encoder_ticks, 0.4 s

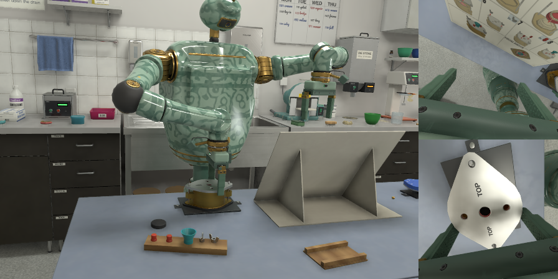R joints 75 38 -103 119 -143 92 -16, 335 -139 69, 0 0 -100, -96 27 0, 110. L joints 114 56 -103 121 136 -107 97, 383 240 295, 0 0 -100, 0 -100 0, 110. Torso joints 426. Base. Camera 1243 -685 443, -85 48 -20, 48 87 4
2897,2486,879,3407,424,3091,1864,110,3342,2687,880,3427,3590,836,3157,110,426,0,0,2048

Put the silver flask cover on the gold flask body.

2899,2472,882,3399,427,3096,1865,110,3342,2687,880,3427,3590,836,3157,110,426,0,0,2048
